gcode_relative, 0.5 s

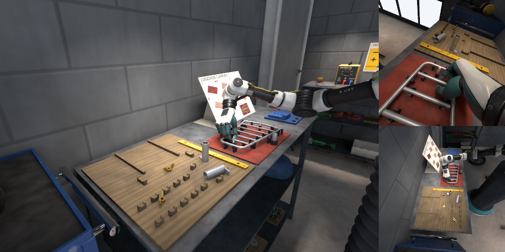R 444 -472 33, -24 28 -93, 77 64 0, 7, tips 15 31 124, 15 63 125, 6 43 73, -10 40 65, -22 40 57. Base. Camera 721 271 393, -11 -93 -36, -99 12 -2

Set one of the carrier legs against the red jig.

G91 G1 X2.7 Y-2.3 Z55.7 A0.0 B0.0 C0.0 S7.0
M100 (middle) -0.5 -0.1 1.1
M100 (little) 0.7 0.0 1.6
